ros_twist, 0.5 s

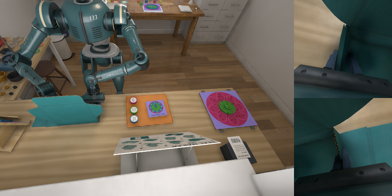R 522 -170 17, 27 2 -96, 6 -100 0, 2. L 500 47 34, 48 -1 -88, 4 -100 4, 32. Base. Camera 943 296 774, -59 8 -80, 6 100 6

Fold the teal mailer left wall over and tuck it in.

right_twist: {linear: {x: 0.000, y: 0.000, z: 0.000}, angular: {x: 0.00, y: 0.00, z: 0.00}}
right_gripper: {position: 0.000}
left_twist: {linear: {x: 0.001, y: 0.003, z: 0.001}, angular: {x: -0.01, y: 0.01, z: 0.01}}
left_gripper: {position: 0.000}
cmd_vel: {linear: {x: 0.000, y: 0.000}, angular: {z: 0.002}}
